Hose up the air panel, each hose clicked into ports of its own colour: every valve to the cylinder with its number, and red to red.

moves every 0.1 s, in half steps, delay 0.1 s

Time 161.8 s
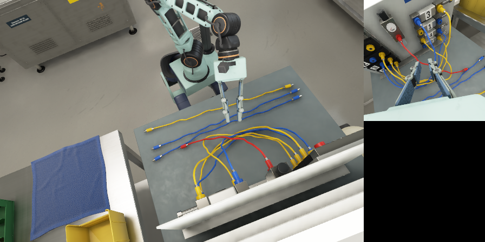C562 R507676334499571430400500501024e448633448

R457534511508538501500
R459534505509536499500
R457534500507536499500
R458536496505536498500
R461536495505536498500
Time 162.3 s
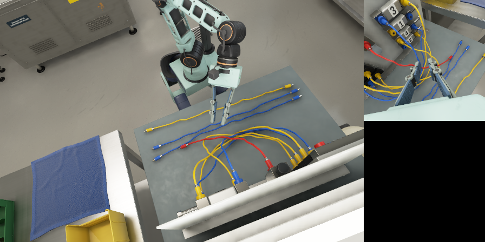C562 R495685337477576439406500535024e456632448

R459536494505536498500
R459536494506536496500
R461536495506536496500
R461534495505536498500
R459534494503536497500
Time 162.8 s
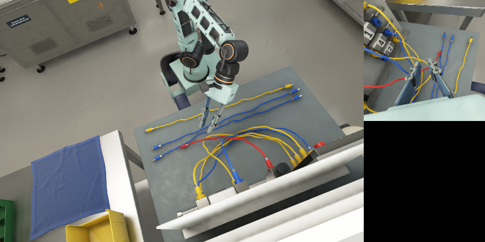C562 R484695335460580454424500565024e468631443

R459536494504534495500
R458536496504534495500
R459538494502534494500
R459538494502534494500
R463536496502530496500
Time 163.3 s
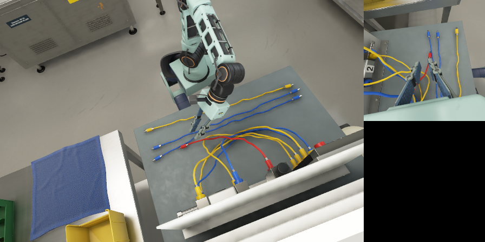C562 R472705333451583473451499587024e481633436

R467536495502528496500
R470536494502524496500e536514469
R474536496501518498500
R482532497500512500500
R488524497
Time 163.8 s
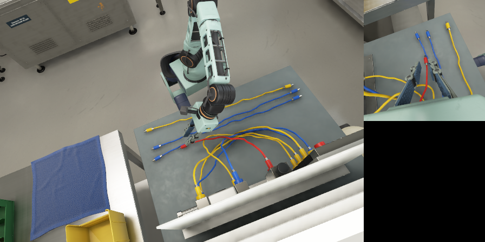C562 R463715332449585487473499596024e491636427

R496510498500502500500
hold
hold
hold
R494512500499498497500
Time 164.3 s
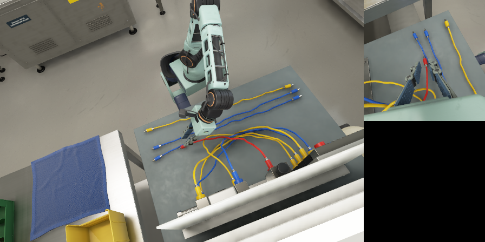C562 R462718332448585489477499597024e492637425

R488522497500498494500
R486530497500500494500
R486536497500500496500
R492534499498498499500
R496530498
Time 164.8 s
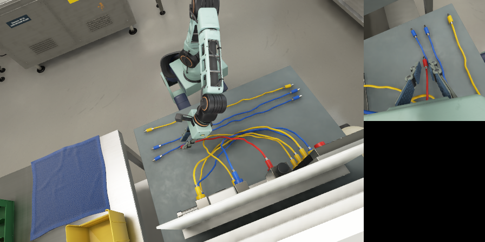C562 R459726331452587488476500597024e492637423

R501522498498500504500
R500516500498500504500
hold
hold
hold
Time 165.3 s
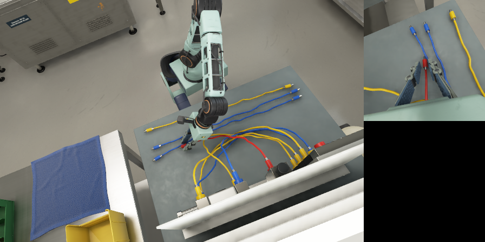C562 R459730331450586487475501597024e494638422

R500500500500500500476
hold
hold
hold
hold
hold
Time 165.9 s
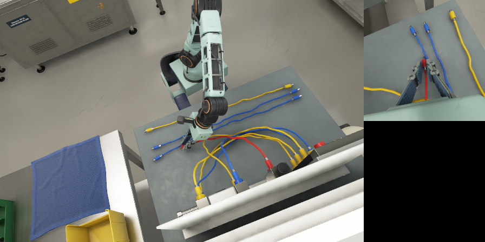C562 R459730331450586487475501597014e494638422

hold
hold
hold
R500482500
R502462501
R517444500499492502500
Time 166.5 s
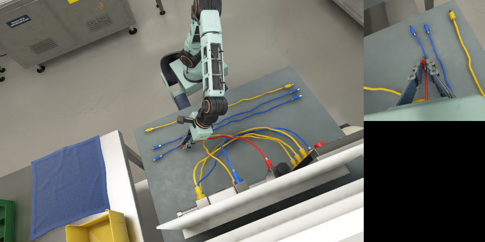C562 R459729331450586487475501597013e493638423

R537434500500484506500
R560432501499476508500
R575440500499468508500
R582442499496466509500
R585444498494464509500
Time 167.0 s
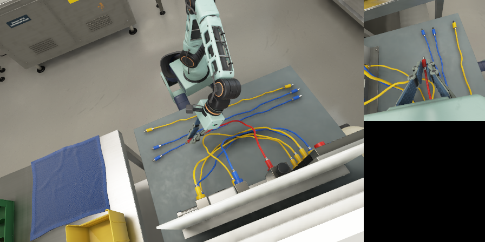C562 R471712331449583476458500591013e488634432

R584448500494464509500
R584446500494464509500
R582448499495466507500
R582446499493464506500
R582446499493464506500
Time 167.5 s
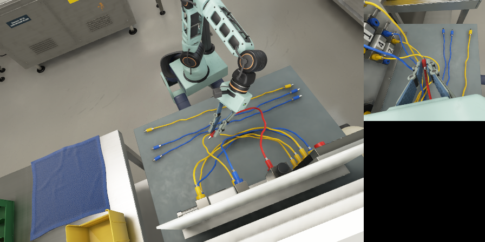C562 R495696331455577455430500571013e483632438

R585444498491464505500
R582448499491464505500
R582446499491462505500
R582446499492464503500
R582446499490464503500
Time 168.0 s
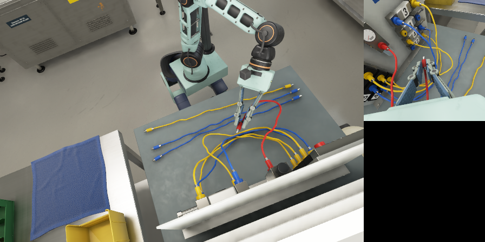C562 R518681331470571436409500542013e480632441

R579450498490464503500
R576452494491462501500
R571458490493462501500
R564464487496462500500
R557472482496462498500
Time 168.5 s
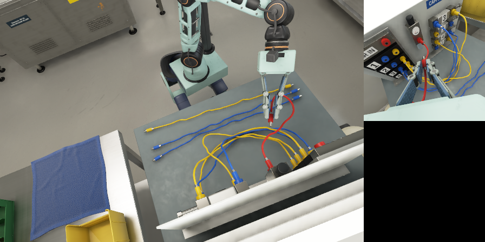C562 R539668330493565425400499509013e480632442

R550478477496462498500
R543484474500466500500
R537486472500470500500
R534490470500474500500
R529492471498480499500
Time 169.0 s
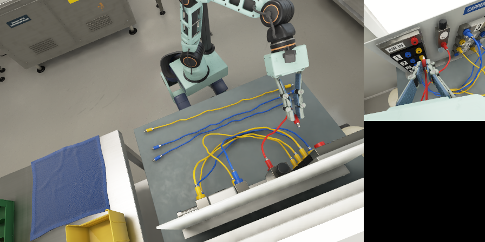C562 R553662324518564426403500476013e482632440

R522494472498488499500
R514498476500494500500
R506500485
hold
hold
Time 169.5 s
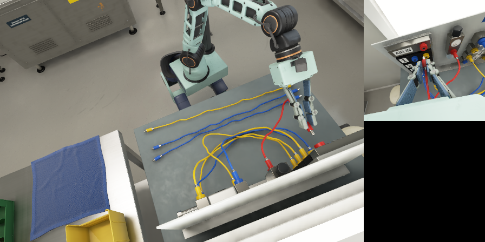C562 R558661317526564428406499466013e488634436

hold
hold
R497494486497498497500
R495488474
R498492473498498499500
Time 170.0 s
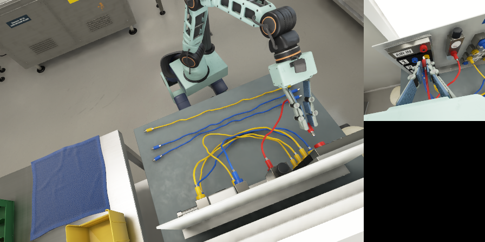C562 R557660315527563427406500465013e487633436

R506498479
R508500481498500499500
R506500485
R505500487
R503500486498500499500
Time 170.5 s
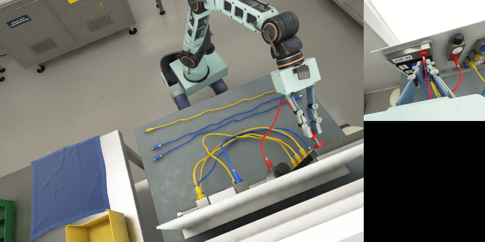C562 R559659310528562427406500465013e491635432

R502502484496500498500
R506502481
R508502475496500498500
R508502471
R508504469494500498500
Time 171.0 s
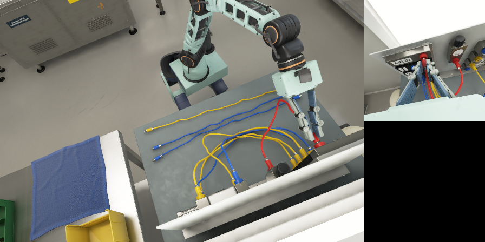C562 R559659307528562427406500465013e493636431

R510504465e518508492
hold
R511504468492500499500
hold
hold
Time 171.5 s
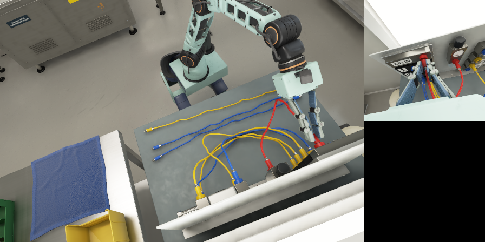C562 R559659306527562426406500465013e495637430

R510506480496500498500
R509506489
R510506485
R511506479
R512506475
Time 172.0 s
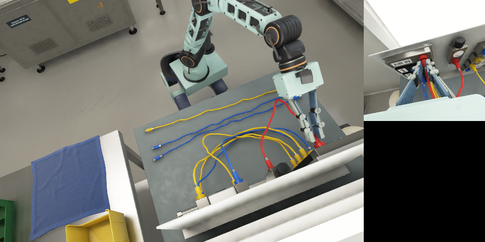C562 R559659306527562426406500466013e495636430

R513508469494500498500
R514508467
R514506467
hold
hold
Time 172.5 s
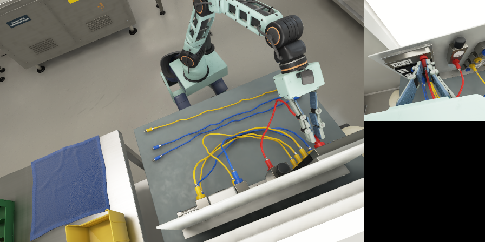C562 R559659306527562426406500466013e496637429

hold
R510504480496498498500
R508502490499498497500
R505502498501498498500
R504500506
hold
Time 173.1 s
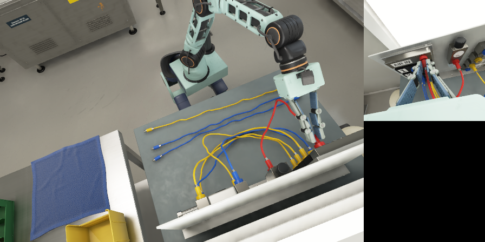C562 R559659306527563427406500466013e495637429

R504500506
hold
R504500506502498501500
hold
hold
R499500502500500500500
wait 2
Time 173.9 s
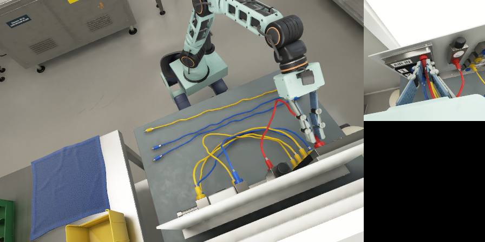C562 R559659306527562427406500465013e495637430

hold
R500500500
hold
hold
hold
R500500500500500500511
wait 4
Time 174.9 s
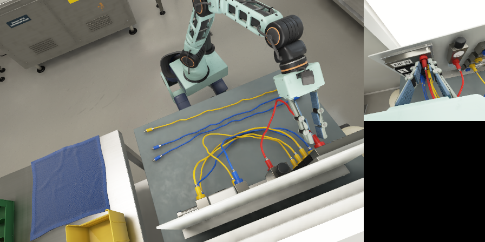C562 R559659306527562427406500465024e495637430

R497494514
R493484534503498499500
R485478559503496499500
R478480575502496501500
R472482590504494502500
